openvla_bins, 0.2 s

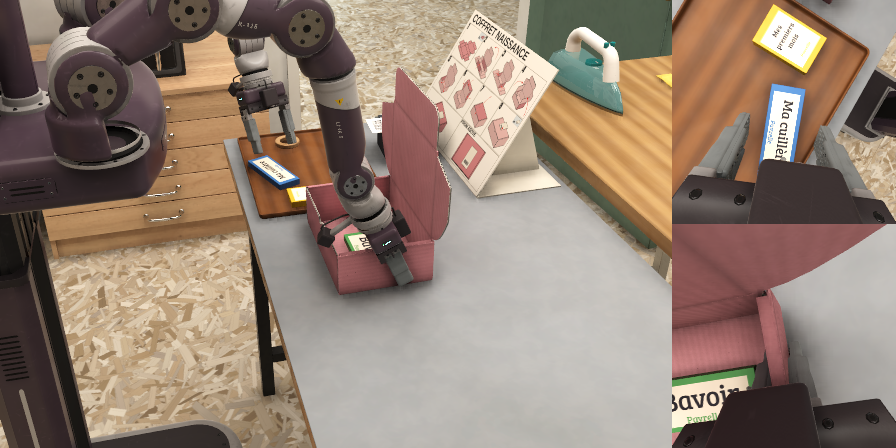R 114 86 1417, 40 73 55, 24 49 -84, 13. L -132 -173 1739, 25 95 18, -83 31 -46, 72. Base. Camera 1632, -2 -86 -52

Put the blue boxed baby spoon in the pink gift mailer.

128 128 128 128 128 128 10 125 145 141 128 127 128 195 128 128 128
